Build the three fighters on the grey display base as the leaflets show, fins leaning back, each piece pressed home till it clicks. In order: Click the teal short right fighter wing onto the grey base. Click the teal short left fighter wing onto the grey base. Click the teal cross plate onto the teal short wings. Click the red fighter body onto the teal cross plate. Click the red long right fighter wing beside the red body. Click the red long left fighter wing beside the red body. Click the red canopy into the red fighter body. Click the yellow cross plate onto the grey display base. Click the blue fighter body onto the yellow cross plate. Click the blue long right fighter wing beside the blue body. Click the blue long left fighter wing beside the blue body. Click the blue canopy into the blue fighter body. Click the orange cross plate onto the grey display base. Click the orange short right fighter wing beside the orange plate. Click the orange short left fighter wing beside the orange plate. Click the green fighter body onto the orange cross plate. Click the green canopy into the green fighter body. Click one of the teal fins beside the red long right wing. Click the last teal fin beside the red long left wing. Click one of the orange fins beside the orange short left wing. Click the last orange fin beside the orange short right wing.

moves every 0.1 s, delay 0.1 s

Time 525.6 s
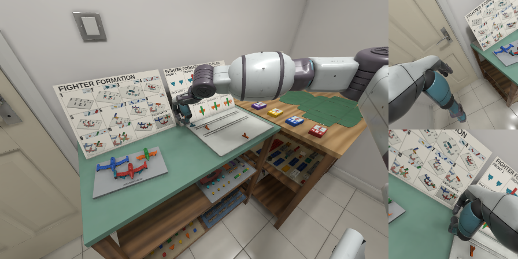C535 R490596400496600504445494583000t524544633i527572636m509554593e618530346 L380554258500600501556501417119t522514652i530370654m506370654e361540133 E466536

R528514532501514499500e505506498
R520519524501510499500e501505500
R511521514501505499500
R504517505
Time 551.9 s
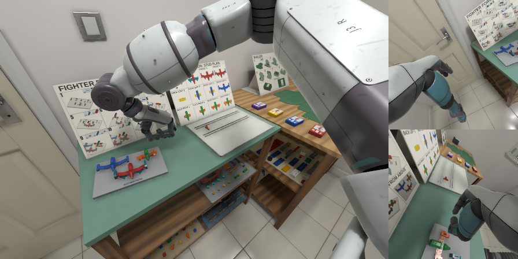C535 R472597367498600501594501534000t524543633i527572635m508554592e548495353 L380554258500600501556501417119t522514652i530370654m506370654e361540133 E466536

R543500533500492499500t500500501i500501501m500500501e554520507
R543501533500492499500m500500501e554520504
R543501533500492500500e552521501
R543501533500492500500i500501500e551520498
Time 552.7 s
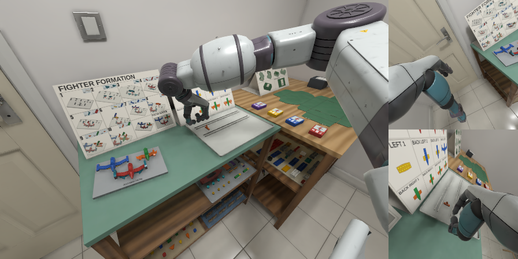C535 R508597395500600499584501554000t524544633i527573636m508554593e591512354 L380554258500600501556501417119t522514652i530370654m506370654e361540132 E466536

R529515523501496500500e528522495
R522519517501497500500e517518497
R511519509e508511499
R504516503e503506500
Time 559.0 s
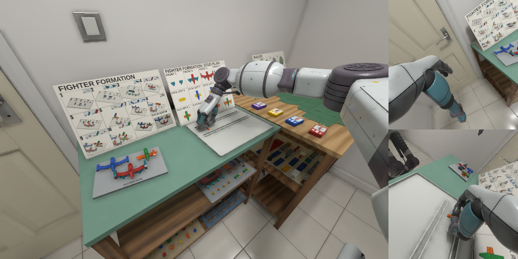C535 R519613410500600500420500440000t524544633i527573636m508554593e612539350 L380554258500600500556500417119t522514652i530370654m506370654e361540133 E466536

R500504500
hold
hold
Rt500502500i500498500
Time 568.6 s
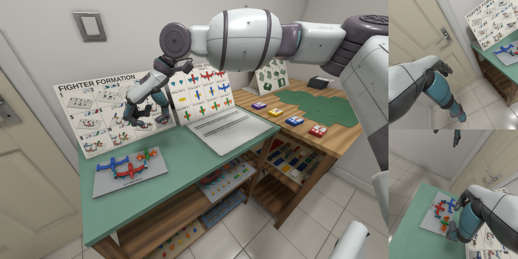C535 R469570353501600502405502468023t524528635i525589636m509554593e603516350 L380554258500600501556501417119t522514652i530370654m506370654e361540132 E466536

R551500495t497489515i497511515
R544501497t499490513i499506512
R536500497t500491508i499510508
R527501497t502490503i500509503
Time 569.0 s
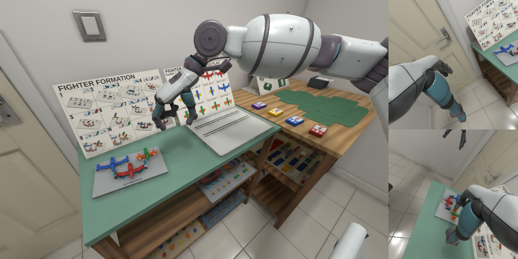C535 R490569351501600502405502468044t521514650i521603651m509554593e622525342 L380554258500600501556501417119t522514652i530370654m506370654e361540132 E466536

R518501498t503488501i500513501
R509501499t503488500i500512500
R503501500t501487500i500512500
Rt497488499
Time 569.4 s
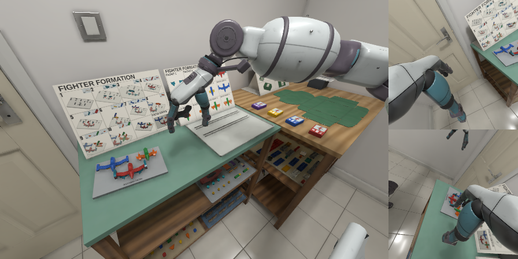C535 R498569350502600502405502468064t524500653i521616654m509554593e629528338 L380554258500600501556501417119t522514652i530370654m506370654e361540133 E466536

Rt497490499i501509498
Rt498494499
hold
hold
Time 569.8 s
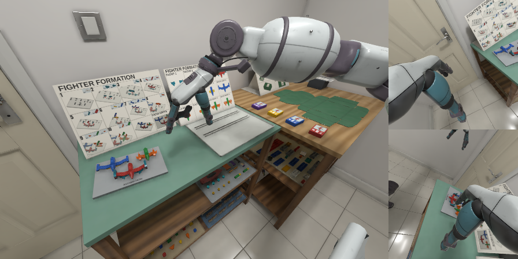C535 R498570350502600502405502468084t522487652i522628653m509554593e629528338 L380554258500600500556500417119t522514652i530370654m506370654e361540133 E466536

hold
hold
hold
hold
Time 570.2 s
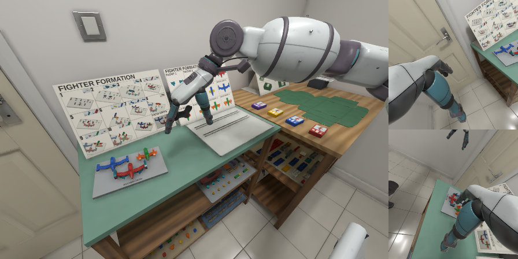C535 R498570350502600502405503468085t522486652i522629652m509554593e629528338 L380554258500600500556500417119t522514652i530370654m506370654e361540133 E466536

hold
hold
hold
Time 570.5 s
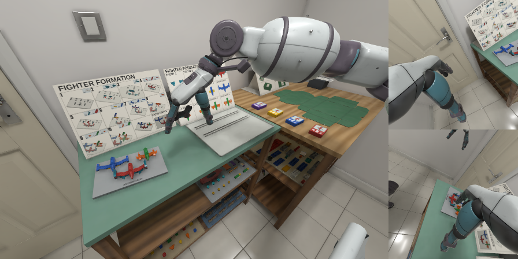C535 R498570350502600502405503468085t522486652i522630652m509554593e629528338 L380554258500600500556500417119t522514652i530370654m506370654e361540133 E466536

hold
hold
hold
hold
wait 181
done
